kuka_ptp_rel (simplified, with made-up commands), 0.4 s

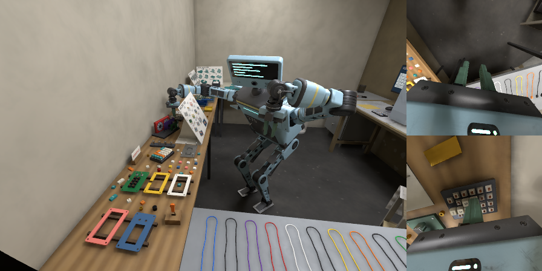R joints 137 66 -99 65 -87 92 -52, 558 -579 48, -1 0 -100, 78 -63 0, 0. L joints 19 121 41 105 124 -100 53, 433 383 251, -1 0 -100, -34 94 0, 26. Torso joints 244. Base. Camera 1081 912 645, -43 -78 -46, -87 49 -1

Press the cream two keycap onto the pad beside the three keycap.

R: PTP_REL {A1 0.70, A2 -0.05, A3 0.34, A4 -0.09, A5 -0.17, A6 1.00, A7 -0.02}
L: PTP_REL {A1 0.05, A2 -0.08, A3 -0.02, A4 0.04, A5 -0.03, A6 -0.03, A7 -0.01}
